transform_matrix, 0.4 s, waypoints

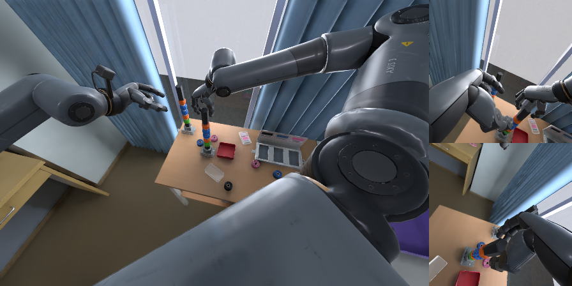R 533 -204 333, -15 -8 -99, 85 49 -17, 42, tips 16 17 124, 26 76 125, 6 76 124, -13 40 66. L 522 -48 454, -12 -77 -63, -99 7 10, 33, tips 17 -12 124, 27 -80 125, 6 -44 75, -13 -40 67. Base. Head -27 56. Camera 113 -33 766, 50 -26 -83, -46 -89 0
right matrix: -0.499 0.853 -0.153 0.533 0.867 0.493 -0.075 -0.204 0.011 -0.170 -0.985 0.333; gripper: 0.042; thumb: 0.016 0.017 0.124; index: 0.026 0.076 0.125; middle: 0.006 0.076 0.124; ring: -0.013 0.040 0.066
left matrix: 0.036 -0.992 -0.120 0.522 -0.637 0.070 -0.768 -0.048 0.770 0.104 -0.629 0.454; gripper: 0.033; thumb: 0.017 -0.012 0.124; index: 0.027 -0.080 0.125; middle: 0.006 -0.044 0.075; ring: -0.013 -0.040 0.067
base: 0.000 0.000 0.000
head: -0.479 0.979

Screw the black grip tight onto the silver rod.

right matrix: -0.958 0.281 -0.061 0.533 0.287 0.943 -0.169 -0.202 0.010 -0.179 -0.984 0.333; gripper: 0.041; thumb: 0.017 0.017 0.124
left matrix: 0.036 -0.992 -0.121 0.522 -0.637 0.070 -0.768 -0.048 0.770 0.104 -0.629 0.454; gripper: 0.034; middle: 0.006 -0.044 0.074
head: -0.476 0.978
